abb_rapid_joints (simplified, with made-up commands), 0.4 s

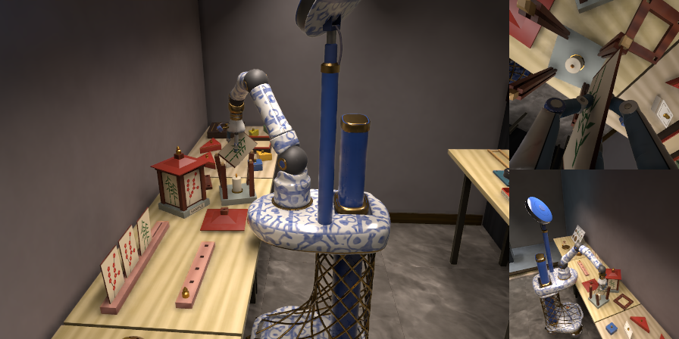R joints 43 33 -21 88 17 60 9, 346 -425 229, 7 0 -100, 20 -98 2, 0, tips 0 -8 144, 5 5 144, -4 6 144. Torso joints 578. Base. Camera 7 1474 920, 12 -91 -39, -99 -12 -3
MoveAbsJ [42.6,32.8,-21.3,88.5,16.8,59.8,9.3], v10, fine, tool0;
g_MoveTo 0.0;
Set_thumb [0.0,-8.1,143.8];
Set_index [4.8,5.2,144.5];
Set_middle [-4.3,5.5,144.4];
Set_torso [578.1];
Set_base [0.0,0.0,0.0];

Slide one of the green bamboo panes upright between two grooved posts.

MoveAbsJ [42.2,32.6,-21.5,88.7,16.6,59.3,9.6], v10, fine, tool0;
g_MoveTo 35.6;
Set_thumb [0.0,18.2,125.3];
Set_index [-26.6,-14.8,113.0];
Set_middle [25.6,-14.7,113.6];
Set_torso [576.0];
Set_base [0.1,-0.2,0.0];
